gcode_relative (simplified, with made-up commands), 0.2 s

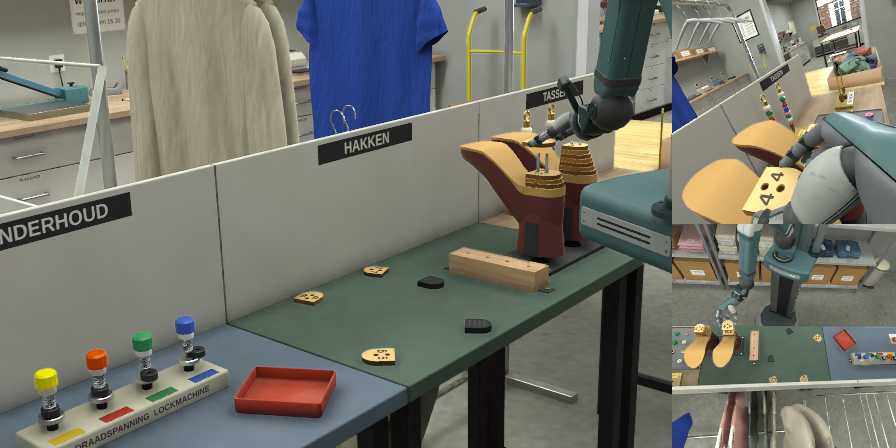R 614 -79 1074, 76 42 -49, 49 -87 0, 32, tips 15 13 124, 15 78 126, 6 43 68. Base. Camera -924 1005 1440, 89 -36 -28, -39 -92 -4

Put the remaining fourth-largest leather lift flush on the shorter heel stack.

G91 G1 X1.8 Y-6.4 Z-11.5 A0.1 B0.3 C-0.3 S17.6
